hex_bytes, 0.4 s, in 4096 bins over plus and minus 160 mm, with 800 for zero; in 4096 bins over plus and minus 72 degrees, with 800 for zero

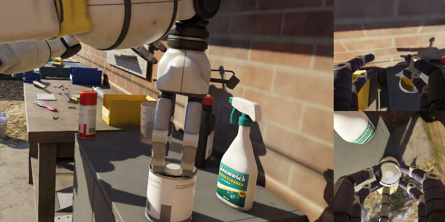R 41 249 682, -1 100 0, -9 0 -100, 65, tips 30 -43 234, 29 47 234, -29 46 235, -29 -48 235. L -51 51 1355, 79 57 22, 27 0 -96, 100, tips 30 63 234, 29 -62 235, -29 -62 235, -29 63 235. Camera 390, 2 21 98, 100 -10 0

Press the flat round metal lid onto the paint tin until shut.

7FC7FE7F88008008009B87FB6808588009F18808009F888180061088280080180080080080080E800800800800800800800800800800800800
